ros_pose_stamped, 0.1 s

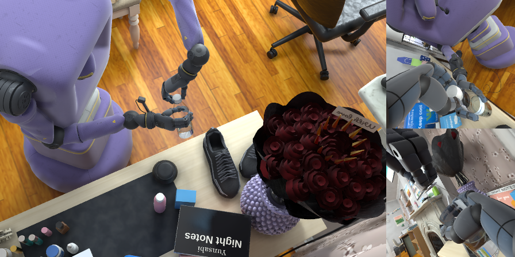R 566 -7 900, 64 76 -10, 73 -57 38, 34, tips 17 19 105, 26 69 106, 7 69 106. L 526 -6 990, 29 -23 -93, 85 51 14, 22, tips 17 -18 105, 26 -56 107, 7 -56 107. Camera 701 -665 2337, -6 39 -92, 95 32 8
right_pose: {position: {x: 0.5656, y: -0.0068, z: 0.9000}, orientation: {x: -0.597, y: -0.437, z: -0.653, w: 0.160}}
right_gripper: {position: 0.0340}
right_thumb: {thumb_x: 0.0168, thumb_y: 0.0193, thumb_z: 0.1046}
right_index: {index_x: 0.0263, index_y: 0.0689, index_z: 0.1056}
right_middle: {middle_x: 0.0072, middle_y: 0.0689, middle_z: 0.1056}
left_pose: {position: {x: 0.5261, y: -0.0064, z: 0.9905}, orientation: {x: 0.492, y: 0.850, z: -0.027, w: 0.188}}
left_gripper: {position: 0.0223}
left_thumb: {thumb_x: 0.0167, thumb_y: -0.0182, thumb_z: 0.1053}
left_index: {index_x: 0.0263, index_y: -0.0561, index_z: 0.1066}
left_middle: {middle_x: 0.0072, middle_y: -0.0561, middle_z: 0.1066}

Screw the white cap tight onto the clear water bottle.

right_pose: {position: {x: 0.5657, y: -0.0066, z: 0.9003}, orientation: {x: -0.597, y: -0.438, z: -0.653, w: 0.159}}
right_gripper: {position: 0.0196}
right_thumb: {thumb_x: 0.0173, thumb_y: 0.0420, thumb_z: 0.0985}
right_index: {index_x: 0.0263, index_y: 0.0503, index_z: 0.1011}
right_middle: {middle_x: 0.0072, middle_y: 0.0603, middle_z: 0.1041}
left_pose: {position: {x: 0.5262, y: -0.0064, z: 0.9888}, orientation: {x: 0.607, y: 0.771, z: 0.002, w: 0.192}}
left_gripper: {position: 0.0077}
left_thumb: {thumb_x: 0.0191, thumb_y: -0.0477, thumb_z: 0.0947}
left_index: {index_x: 0.0263, index_y: -0.0351, index_z: 0.0966}
left_middle: {middle_x: 0.0072, middle_y: -0.0446, middle_z: 0.1023}
